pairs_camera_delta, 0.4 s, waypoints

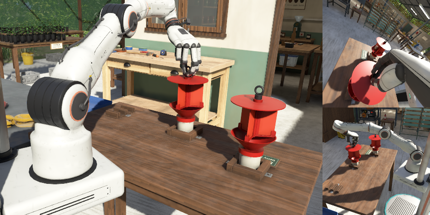R 114 -153 1285, 1 96 28, 56 22 -80, 13, tips 21 49 176, 34 83 177, 8 85 178, -14 60 79, -31 60 72. Base. Camera 1392, 4 -95 -31

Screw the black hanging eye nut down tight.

position x=-1 y=-1 z=-1 rotation rx=-0.1 ry=+0.0 rz=+0.2 grip=-13 thumb thumb_x=+2 thumb_y=+12 thumb_z=-3 index index_x=-2 index_y=-6 index_z=-2 middle middle_x=+1 middle_y=-7 middle_z=-3 ring ring_x=+0 ring_y=+0 ring_z=+0 little little_x=+1 little_y=-1 little_z=+1 | base forward=+0 left=+0 turn_left=+0.0
